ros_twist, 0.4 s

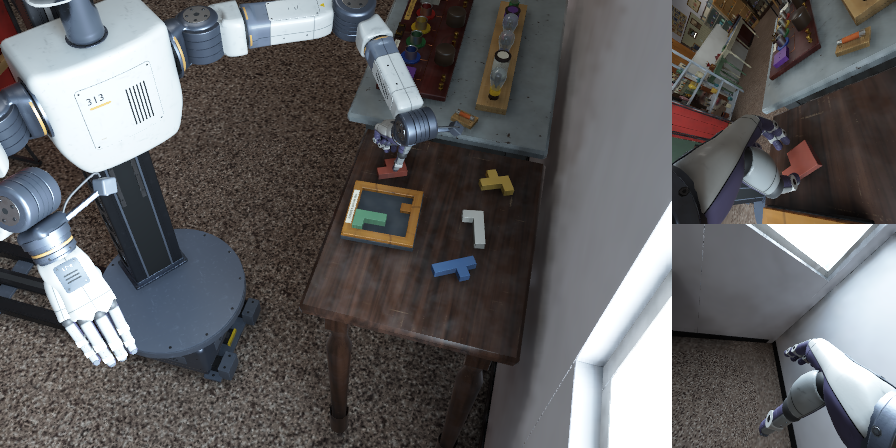R 599 -245 334, 0 0 -100, 100 0 0, 96, tips 15 -12 123, 21 106 124, 4 106 125, -13 107 122, -28 104 102. L 408 503 48, -6 -12 -99, 88 -47 0, 45, tips 15 -17 124, 24 -77 125, 6 -76 125, -10 -40 66, -21 -39 60. Camera 1203 -284 1209, -49 38 -79, 61 79 0

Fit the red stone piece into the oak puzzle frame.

right_twist: {linear: {x: 0.000, y: 0.000, z: 0.000}, angular: {x: 0.00, y: 0.00, z: 0.00}}
right_gripper: {position: 0.096}
right_thumb: {thumb_x: 0.000, thumb_y: 0.000, thumb_z: 0.000}
right_index: {index_x: 0.000, index_y: 0.000, index_z: 0.000}
right_middle: {middle_x: 0.000, middle_y: 0.000, middle_z: 0.000}
right_ring: {ring_x: 0.000, ring_y: 0.000, ring_z: 0.000}
right_little: {little_x: 0.000, little_y: 0.000, little_z: 0.000}
left_twist: {linear: {x: 0.002, y: -0.001, z: -0.044}, angular: {x: 0.00, y: 0.00, z: 0.00}}
left_gripper: {position: 0.063}
left_thumb: {thumb_x: 0.000, thumb_y: 0.021, thumb_z: 0.000}
left_index: {index_x: 0.000, index_y: -0.022, index_z: 0.000}
left_middle: {middle_x: 0.000, middle_y: -0.025, middle_z: 0.000}
left_ring: {ring_x: 0.000, ring_y: 0.000, ring_z: 0.000}
left_little: {little_x: 0.000, little_y: 0.000, little_z: 0.000}
